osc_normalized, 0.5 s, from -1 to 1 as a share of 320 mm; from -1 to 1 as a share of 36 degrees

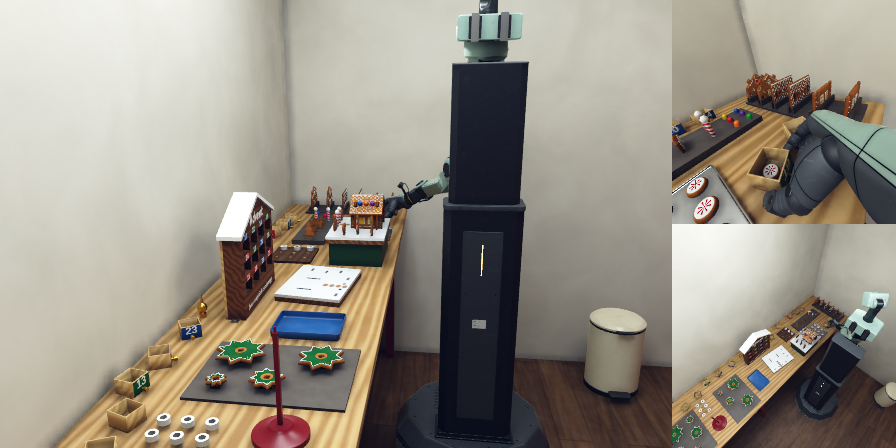R 558 416 882, -27 65 -71, 92 39 1, 47, tips 20 11 149, 20 101 150, 8 53 90, -13 48 80. Base. Camera -2060 153 1611, 95 17 -28, 17 -99 -2

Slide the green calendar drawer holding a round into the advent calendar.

[0.000, 0.000, 0.000, 0.000, 0.000, 0.000, 0.45, 0.000, 0.037, -0.003, 0.000, -0.042, -0.003, 0.000, 0.001, -0.007, -0.001, 0.000, -0.005, 0.000, 0.000, 0.000]
